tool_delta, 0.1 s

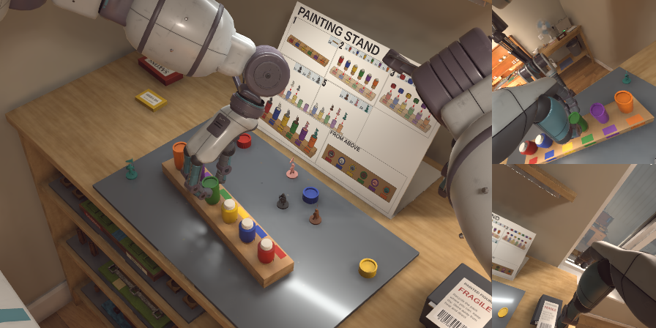R 325 597 622, 9 99 9, 82 -12 56, 119, tips 21 -14 152, 30 130 154, 6 130 155. L -66 900 876, 0 100 0, 76 0 65, 23, tips 22 -37 153, 34 -81 154, 8 -79 154. Camera 997, 0 70 72, 100 0 0

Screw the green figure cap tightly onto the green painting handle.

R500500500t500500500i500500500m500500500 L501503499500500500499t501501500i500499500m499501500
